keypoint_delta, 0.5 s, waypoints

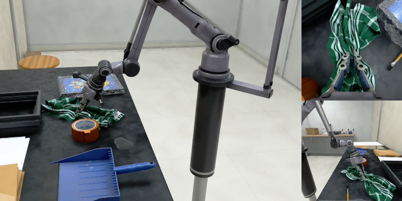R -265 689 1337, -46 86 21, 40 -1 92, 7. Camera 1431, 2 43 90, 100 -4 0

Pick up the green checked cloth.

R500436494504500508503500498
